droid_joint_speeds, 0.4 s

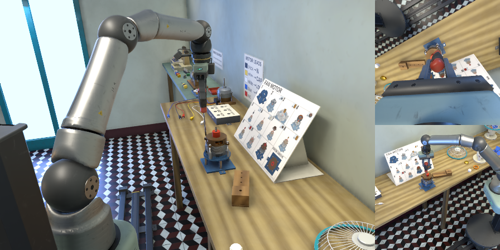R joints 4 37 -22 66 14 79 61, 630 -172 284, 0 0 -100, 100 8 0, 31. Torso joints 507. Base. Camera -439 -409 610, 89 25 -38, 25 -97 -7

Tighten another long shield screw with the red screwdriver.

[0.21, -0.05, 0.38, 0.01, -0.23, -0.03, -1.95, 0.80, 0.000, 0.000, 0.000, 0.000]
